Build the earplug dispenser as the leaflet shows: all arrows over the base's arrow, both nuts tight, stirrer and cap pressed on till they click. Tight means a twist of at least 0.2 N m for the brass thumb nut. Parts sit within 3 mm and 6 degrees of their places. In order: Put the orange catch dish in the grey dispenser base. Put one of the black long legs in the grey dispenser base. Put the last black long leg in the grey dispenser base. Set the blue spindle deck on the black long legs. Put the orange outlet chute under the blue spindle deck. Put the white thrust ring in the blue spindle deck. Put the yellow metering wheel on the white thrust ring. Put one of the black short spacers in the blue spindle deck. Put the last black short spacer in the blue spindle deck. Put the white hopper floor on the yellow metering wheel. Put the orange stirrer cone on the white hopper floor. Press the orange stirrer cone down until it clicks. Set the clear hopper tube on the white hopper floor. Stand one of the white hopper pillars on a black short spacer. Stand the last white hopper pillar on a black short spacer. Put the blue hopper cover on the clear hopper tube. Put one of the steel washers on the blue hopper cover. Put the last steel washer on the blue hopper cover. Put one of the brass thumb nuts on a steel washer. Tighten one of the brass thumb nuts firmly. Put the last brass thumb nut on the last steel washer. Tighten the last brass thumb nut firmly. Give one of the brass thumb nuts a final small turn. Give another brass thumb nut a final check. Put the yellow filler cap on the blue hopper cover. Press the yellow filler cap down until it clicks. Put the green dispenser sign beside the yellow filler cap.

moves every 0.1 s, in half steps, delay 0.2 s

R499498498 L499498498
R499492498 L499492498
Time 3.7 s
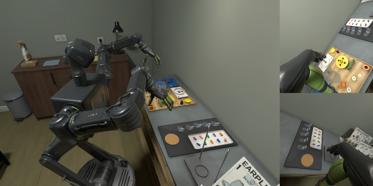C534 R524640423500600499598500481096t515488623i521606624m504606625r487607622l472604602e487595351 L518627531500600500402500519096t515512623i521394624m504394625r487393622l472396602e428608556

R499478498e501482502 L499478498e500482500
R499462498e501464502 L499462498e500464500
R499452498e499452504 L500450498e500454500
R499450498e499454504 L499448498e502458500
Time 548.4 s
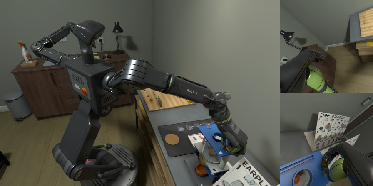C534 R586642351498600503564504423016t513531624i524562625m506562625r490541558l479541553e500564372 L386612597500600500433500426096t515512623i521394624m504394625r487393622l472396602e318593533

R502498504498574502500r499501499
R502498504498564502500
R500496502498546502500t511529488m501485493r499501499
R500498502500532500500
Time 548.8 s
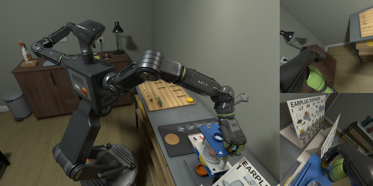C534 R586642352497600502512502401015t511532623i525561625m504562625r490542557l478542551e512563381 L386612597500600500433500426096t515512623i521394624m504394625r487393622l472396602e318593533

R500498502500526500500
R500498502500524502500
R500498502500524502500
R500498502500526500500
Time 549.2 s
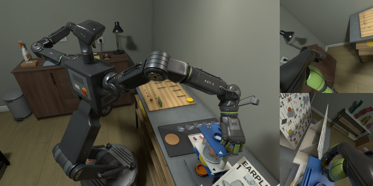C534 R586642351497600502495502400015t514532624i525561625m506563626r489542556l478542551e517565383 L386612597500600500433500426096t515512623i521394624m504394625r487393622l472396602e318593533

R500498502500526500500
R498498502500524500500
R500498502500494500500
Rt510528488r500501499
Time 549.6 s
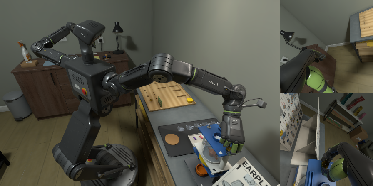C534 R586642351498600502477501403015t514532624i525561625m506563626r489542556l478542551e520568385 L386612597500600500433500426096t515512623i521394624m504394625r487393622l472396602e318593533

hold
hold
hold
R500498502500516500500
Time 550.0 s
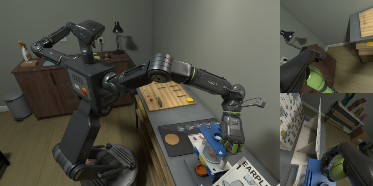C534 R586642351498600502484501401015t516532624i525561625m506563626r490543556l478542551e519567384 L386612597500600500433500426096t515512623i521394624m504394625r487393622l472396602e318593533

R500498502500528500500
R500498502500522500500
hold
hold
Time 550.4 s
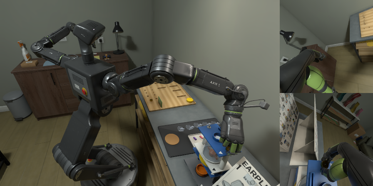C534 R586642351498600502471501404015t515532624i525561625m506563626r490543556l478542551e522569385 L386612597500600500433500426096t515512623i521394624m504394625r487393622l472396602e318593533

R500498502500512502500
R500498502500522502500
R500498502500516500500
hold
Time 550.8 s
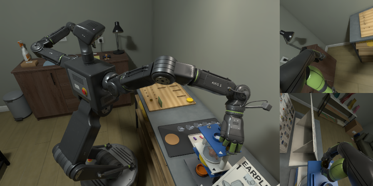C534 R586642351497600502464501407015t515532624i525561625m506563626r490543556l478542551e524571386 L386612597500600500433500426096t515512623i521394624m504394625r487393622l472396602e318593533

R498498502500502500500t510528488m499483492
hold
Rt510532486i495483493m499481491
R498498502500510500500t510536482i495481491m499479489
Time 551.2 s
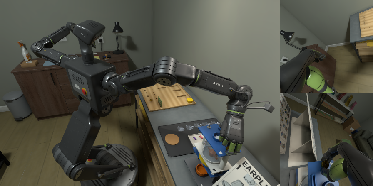C534 R586642351498600502462501408015t515532624i525560625m506563626r490543556l478542551e524571386 L386612597500600500433500426096t515512623i521394624m504394625r487393622l472396602e318593533

R498498502500520500500t510537481i495480491
Rm498478489
R500498504500506500500
hold
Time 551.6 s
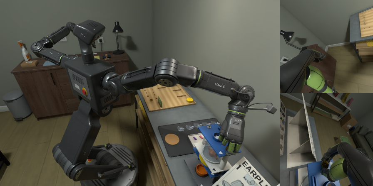C534 R586642351498600502454501411016t515531624i524561625m508563626r490543556l478542551e526573386 L386612597500600500433500426096t515512623i521394624m504394625r487393622l472396602e318593533

hold
Rt506520493i498490496m498488495
Rt500499500i500499500m500499500
Rt500498500i500502500m501502500
Rt500496500i499504500m501504500
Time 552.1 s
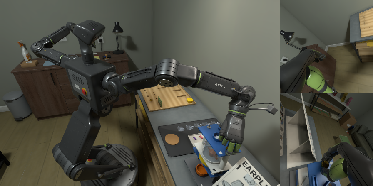C534 R586642351498600502454501411018t514530624i525562625m507564626r490543556l478542551e526573386 L386612597500600500433500426096t515512623i521394624m504394625r487393622l472396602e318593533

Rt501492500i500509500m501508499r500499502l500499501
Rt501492500i499508500m499507499r500498506l501497503
Rt500495501i499507500m499504500r500499504l501498505
Rt500499500i499501500m499500500r500497504l501499503
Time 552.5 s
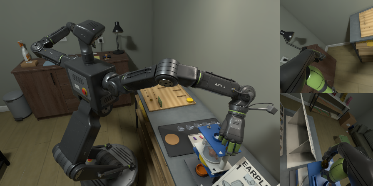C534 R586642352498600502454501411034t515523624i524571625m507572625r490541559l478540553e526573386 L386612597500600500433500426096t515512623i521394624m504394625r487393622l472396602e318593533

Rt500501500r500499505l500500502
Rl500500502
hold
Rr500500502
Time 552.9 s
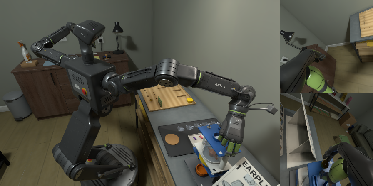C534 R586642351498600502454501411033t515523624i524571625m507571625r490540565l478539557e526573386 L386612597500600500433500426096t515512623i521394624m504394625r487393622l472396602e318593533

Rr500500501l501500502
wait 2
R500492502500488500500l500500501
R500484502500474500500l500500501
R498476500500458500500
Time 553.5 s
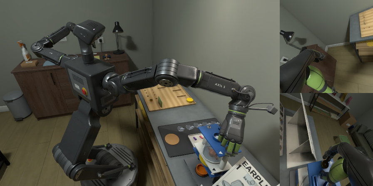C534 R586642351498600502456501410033t515523624i524571625m507571625r490540566l479539559e525573386 L386612597500600500433500426096t515512623i521394624m504394625r487393622l472396602e318593533

R498472502500442498500e451454489
R498472502500422498500e432450478
R498476500500408498500e420462463
R498484500502404498500e417482452
